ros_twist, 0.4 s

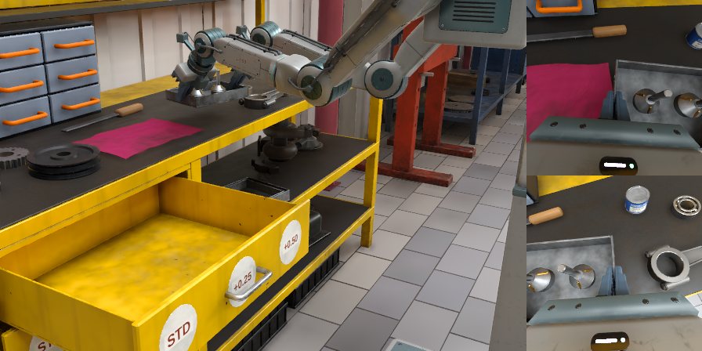R 798 -145 446, 64 -14 -76, -22 -98 0, 4. L 841 46 444, 62 -15 -77, -21 -98 2, 3. Camera -220 1315 816, 50 -80 -35, -85 -53 0

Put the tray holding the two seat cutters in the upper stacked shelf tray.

right_twist: {linear: {x: 0.000, y: 0.000, z: 0.000}, angular: {x: 0.00, y: 0.00, z: 0.00}}
right_gripper: {position: 0.000}
left_twist: {linear: {x: 0.001, y: -0.002, z: -0.002}, angular: {x: 0.05, y: 0.00, z: 0.00}}
left_gripper: {position: 0.022}
